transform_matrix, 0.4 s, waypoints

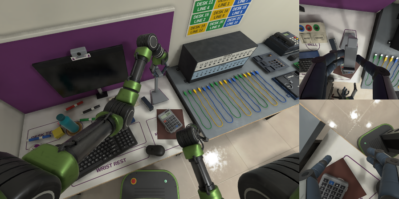R 326 -232 809, -9 -19 -98, -90 44 0, 87, tips 0 -53 145, 12 51 147, -12 51 147. L 681 -56 990, 0 0 -100, 34 -94 0, 22, tips 0 22 145, 12 -17 146, -12 -17 146. Base. Head 0 57. Camera 102 -1 1597, 54 0 -84, 0 -100 0
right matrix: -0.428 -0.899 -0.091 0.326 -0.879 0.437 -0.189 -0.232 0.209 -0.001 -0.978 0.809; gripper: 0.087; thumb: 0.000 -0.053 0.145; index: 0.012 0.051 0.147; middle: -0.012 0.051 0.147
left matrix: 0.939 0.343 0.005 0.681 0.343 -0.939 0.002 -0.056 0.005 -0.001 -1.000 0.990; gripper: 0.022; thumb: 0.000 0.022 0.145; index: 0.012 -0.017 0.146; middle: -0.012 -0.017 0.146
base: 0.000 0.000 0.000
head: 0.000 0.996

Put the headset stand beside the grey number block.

right matrix: -0.428 -0.899 -0.090 0.326 -0.879 0.437 -0.189 -0.231 0.210 -0.001 -0.978 0.809; index: 0.012 0.052 0.147; middle: -0.012 0.052 0.147
left matrix: 0.939 0.343 0.004 0.682 0.343 -0.939 0.002 -0.058 0.005 -0.001 -1.000 0.993; gripper: 0.009; thumb: 0.000 0.023 0.145; index: 0.012 -0.018 0.146; middle: -0.012 -0.018 0.146
head: 0.001 0.996
